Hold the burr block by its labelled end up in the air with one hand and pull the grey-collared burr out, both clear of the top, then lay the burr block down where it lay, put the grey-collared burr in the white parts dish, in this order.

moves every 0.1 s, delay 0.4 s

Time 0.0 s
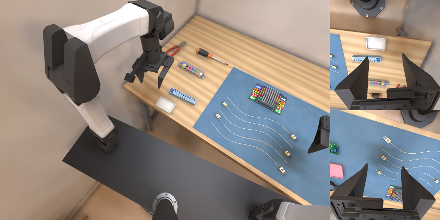C563 R625627271499600499410500543075 L485626340501600499410501543075

hold
R490499505501501500500 L503501501501504498500
R474497512502501501492 L508504503503511494500
R457495520503502501500 L512506506504518490500
R443492527504503501492 L516509508505523488496
R437489534507505501500 L518512510504526487500
R437487541509508500491 L520516511503527487500
R436491544508509501500 L519518513502527487500
R435496546505510502492 L517519513502527487496
R437498547505511501500 L516519513502527487500
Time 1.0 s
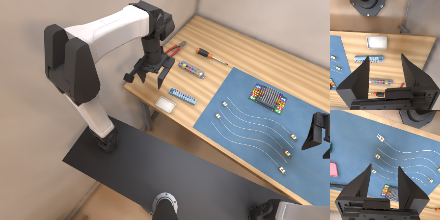C563 R617626275499600500409499541059 L486628342505600500414504551071

R439499547504511500492 L516519513502527487500
R439500542503511500500 L517518512503527487500
R438498536501511500491 L517517513503527487496
R438495535501511499500 L517517512503527487500
R439493536502511499492 L517517512503527486500
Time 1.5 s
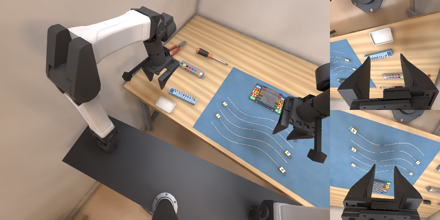C563 R593623289499600506409497542042 L491632346518598501433512573067

R442493534502510499500 L517517512503527486500
R447494531501510499492 L516517511503528486496
R456496526501509499500 L518513513504528486500
R465498521 L521510517506528485500
R476500514 L522508518506528485500
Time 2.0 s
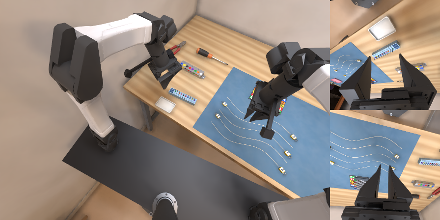C563 R569622303498600509411494546017 L497636349531595498459516590063

L522508518506528484496
L521508516506527485500
L519510512504527485500
L517511509503527486500
L516512509503528486496
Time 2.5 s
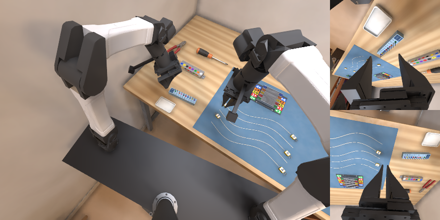C563 R552620314498599513414492551008 L501641353542590491489515598059

L516513509503527486500
L516514509503526486500
L515519508503524487500
L513526507503520488496
L509529504502515490500
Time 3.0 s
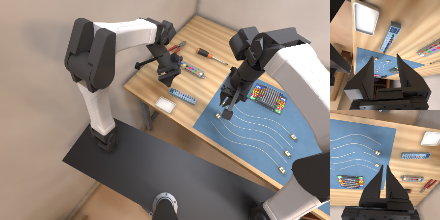C563 R551620314499599512415493553008 L506645357550584481519511597051

L506528504
L504523502
hold
L502512500
hold
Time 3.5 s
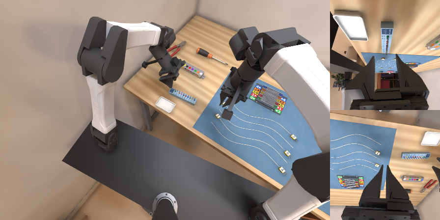C563 R551620314499599512415493553008 L510652359553579470544504590047

hold
L500511498498501499500
L499516497
L499523497498502500500
L498530496
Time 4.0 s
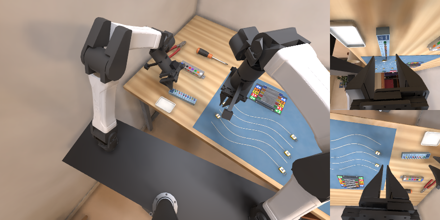C563 R551620314499599512415493553008 L511656360555578470548500588047

L499534497499502500500
L499536497499502499500
L500534498500502499500
L501531499501502498500
L501526500501502498500
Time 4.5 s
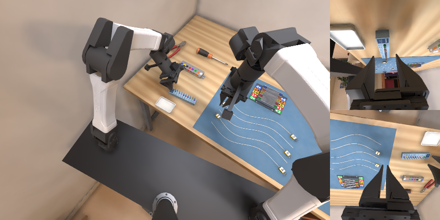C563 R551620314499599512415493553008 L511659360554578469549500587047

L501521500
L501517500
hold
hold
L499508498499501499460
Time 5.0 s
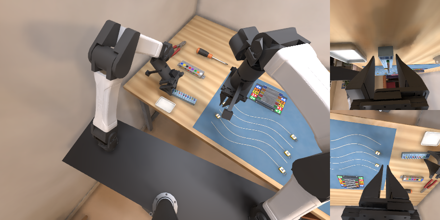C563 R551620314499599512415493553008 L511669359554578468550501586047

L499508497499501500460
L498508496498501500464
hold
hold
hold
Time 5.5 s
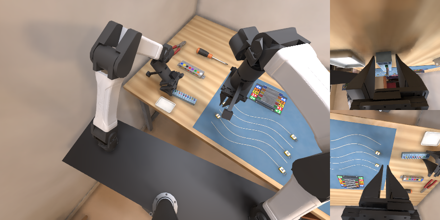C563 R551620314499599512415493553008 L511671360554578469551499586036

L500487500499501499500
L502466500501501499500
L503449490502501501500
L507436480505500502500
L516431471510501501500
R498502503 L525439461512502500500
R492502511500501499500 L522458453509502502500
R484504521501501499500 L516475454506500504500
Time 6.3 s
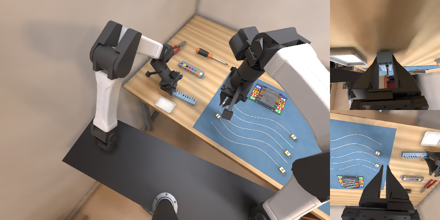C563 R551620314499599512415493553008 L511669358553578467552501586030

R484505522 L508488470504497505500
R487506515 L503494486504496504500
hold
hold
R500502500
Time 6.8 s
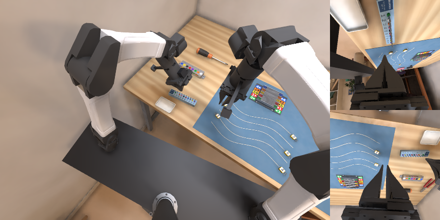C563 R550620316499599513416492553008 L520647345553580474557489581000

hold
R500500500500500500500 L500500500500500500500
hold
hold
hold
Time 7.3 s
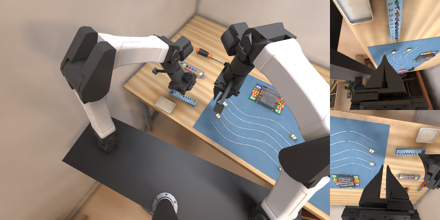C563 R546621320498599513416492553008 L521646341551583476556489582000

hold
L499501502499500500525
L494505512496500499500
L487510524493500499538
L481516538490499498500
L478520545489499497500
L480522537489500497500
L485523525491502497500
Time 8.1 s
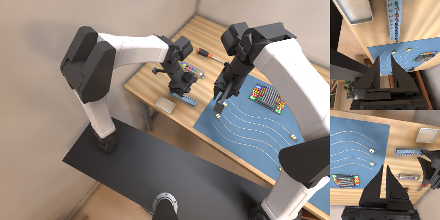C563 R546621320498599513416491553008 L520646342551582476555490583036

L491524510493503497500
L496524501
L500519497
L502514496498502497500
hold
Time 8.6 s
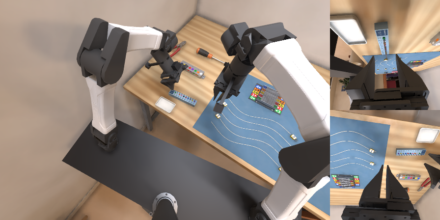C563 R546621320498599513416491553008 L512654358553579470551498586047

L502508497
L502508497
L501513496497500499500
L500520494496499499500
L500528493495498500500
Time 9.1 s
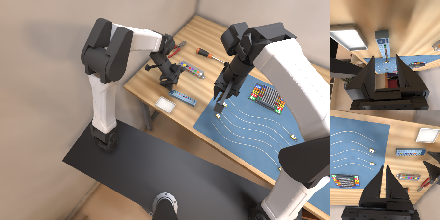C563 R546621320498599513416491553008 L511658358554578468552499585047

L499534492
L500536493495498500500
L500534495
L502528497
L502522499498498498500
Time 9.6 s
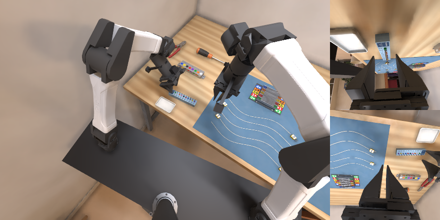C563 R546621320498599513416491553008 L511661358554578467552500585047

L503515499
hold
hold
L501508498499499499460
L501509498499499499460
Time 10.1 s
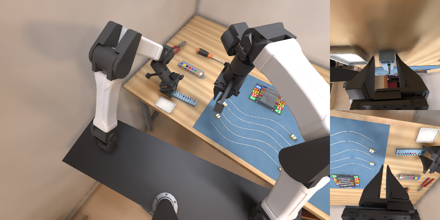C563 R546621320498599513416491553008 L511671357554577466551502586047

L500508497498499499464
hold
hold
hold
L500508496
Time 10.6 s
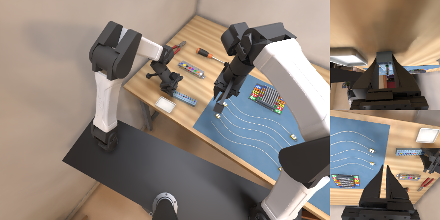C563 R546621320498599513416491553008 L511671357555577467551501586029

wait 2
L502487499499500499500
L504467499500500499500
L506451490502500500500
L510437481505501501500
L519431474510501500500
L526436465512502499500
L524452459510501500500
R499501501 L517469460507500502500
R494507508501500500500 L511480469505498503500
